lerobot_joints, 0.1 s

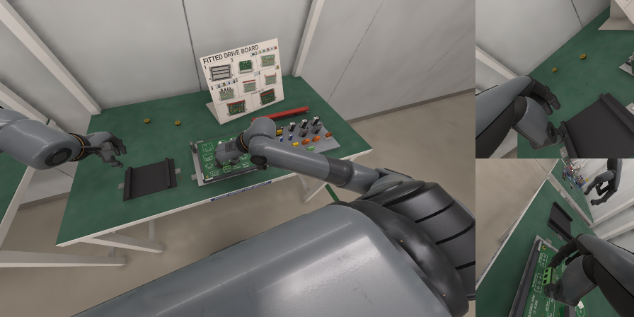R joints 7 53 -33 136 50 -60 -19, 435 -102 54, 20 -1 -98, 29 95 5, 12, tips 16 27 123, 25 66 125, 6 45 63, -14 43 56. L joints 67 91 -71 117 -113 51 -129, 527 229 150, 1 0 -100, -100 6 -1, 35, tips 17 -21 124, 26 -72 125, 6 -72 125, -13 -40 66. Torso joints 648. Base. Head -21 56. Camera 116 -26 578, 52 -20 -83, -36 -93 0
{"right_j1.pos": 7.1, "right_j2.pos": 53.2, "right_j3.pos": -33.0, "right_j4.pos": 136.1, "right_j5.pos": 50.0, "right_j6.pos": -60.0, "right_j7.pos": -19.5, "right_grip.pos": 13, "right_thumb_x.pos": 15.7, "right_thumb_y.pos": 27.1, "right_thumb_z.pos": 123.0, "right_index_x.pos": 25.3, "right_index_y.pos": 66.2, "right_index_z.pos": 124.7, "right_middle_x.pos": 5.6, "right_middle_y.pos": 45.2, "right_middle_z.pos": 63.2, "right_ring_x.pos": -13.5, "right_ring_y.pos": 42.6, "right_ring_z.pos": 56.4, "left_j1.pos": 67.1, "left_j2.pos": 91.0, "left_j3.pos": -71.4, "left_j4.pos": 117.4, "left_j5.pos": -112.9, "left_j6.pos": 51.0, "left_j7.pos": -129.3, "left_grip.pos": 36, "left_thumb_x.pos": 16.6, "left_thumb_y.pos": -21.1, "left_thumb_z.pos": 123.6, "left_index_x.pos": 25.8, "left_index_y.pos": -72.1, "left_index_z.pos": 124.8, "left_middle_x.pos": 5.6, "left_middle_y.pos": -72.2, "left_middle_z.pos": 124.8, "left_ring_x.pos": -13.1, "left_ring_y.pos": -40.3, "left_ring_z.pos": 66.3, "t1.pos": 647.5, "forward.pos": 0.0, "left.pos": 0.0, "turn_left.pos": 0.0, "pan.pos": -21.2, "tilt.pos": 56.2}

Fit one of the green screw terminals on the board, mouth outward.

{"right_j1.pos": 6.9, "right_j2.pos": 53.3, "right_j3.pos": -33.0, "right_j4.pos": 135.8, "right_j5.pos": 50.2, "right_j6.pos": -59.6, "right_j7.pos": -19.9, "right_grip.pos": 0, "right_thumb_x.pos": 20.9, "right_thumb_y.pos": 49.5, "right_thumb_z.pos": 116.0, "right_index_x.pos": 23.3, "right_index_y.pos": 44.2, "right_index_z.pos": 116.7, "right_middle_x.pos": 5.6, "right_middle_y.pos": 44.9, "right_middle_z.pos": 63.8, "right_ring_x.pos": -13.3, "right_ring_y.pos": 41.9, "right_ring_z.pos": 57.1, "left_j1.pos": 67.1, "left_j2.pos": 91.0, "left_j3.pos": -71.4, "left_j4.pos": 117.4, "left_j5.pos": -112.9, "left_j6.pos": 51.0, "left_j7.pos": -129.3, "left_grip.pos": 36, "left_thumb_x.pos": 16.7, "left_thumb_y.pos": -21.7, "left_thumb_z.pos": 123.6, "left_index_x.pos": 26.2, "left_index_y.pos": -71.6, "left_index_z.pos": 124.8, "left_middle_x.pos": 5.6, "left_middle_y.pos": -71.4, "left_middle_z.pos": 124.7, "left_ring_x.pos": -13.2, "left_ring_y.pos": -40.3, "left_ring_z.pos": 66.4, "t1.pos": 647.5, "forward.pos": 0.1, "left.pos": 0.0, "turn_left.pos": 0.0, "pan.pos": -21.2, "tilt.pos": 56.2}
